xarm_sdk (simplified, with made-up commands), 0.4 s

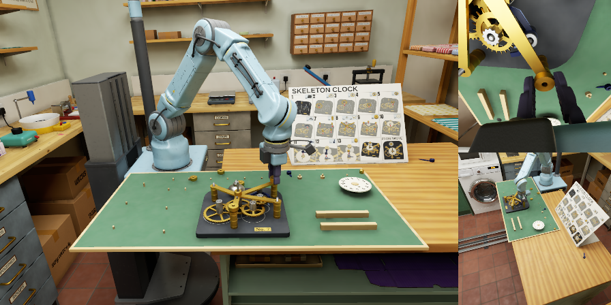R 446 -366 89, 0 1 -100, -30 95 1, 24. Base. Camera 364 -1122 482, -6 92 -38, 100 4 -5
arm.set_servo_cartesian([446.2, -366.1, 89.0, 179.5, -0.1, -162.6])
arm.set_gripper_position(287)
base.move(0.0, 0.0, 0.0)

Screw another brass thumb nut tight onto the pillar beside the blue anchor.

arm.set_servo_cartesian([445.2, -367.3, 87.9, 179.5, -0.1, -169.7])
arm.set_gripper_position(177)
base.move(0.0, 0.1, 0.0)
